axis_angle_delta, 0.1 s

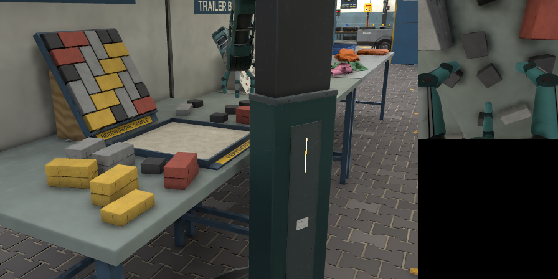R 451 -223 96, -1 0 -100, 15 99 0, 114, tips 0 -68 153, 56 32 153, -56 32 153. Base. Camera -945 791 414, 81 -50 -29, -53 -85 -2

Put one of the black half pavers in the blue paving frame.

position: 1.4 -2.4 -0.6; rotation: -0.07 -0.10 0.99 4.0; gripper: 9.9; thumb: 0.0 0.7 0.0; index: -0.9 -0.5 0.0; middle: 0.9 -0.5 0.0
base: 0.0 0.0 0.0
